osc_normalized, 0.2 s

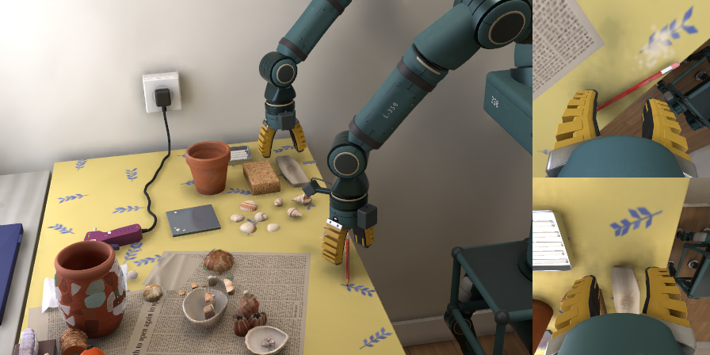R 655 -217 785, -1 3 -100, -99 -14 0, 59. L 605 222 778, 0 0 -100, -84 -55 0, 58. Camera 909 1415 1580, -11 -88 -47, -99 15 -4

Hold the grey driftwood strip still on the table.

[-0.006, -0.004, -0.065, 0.000, 0.000, 0.000, -0.33, 0.004, -0.008, -0.066, -0.001, -0.001, -0.014, -0.31]
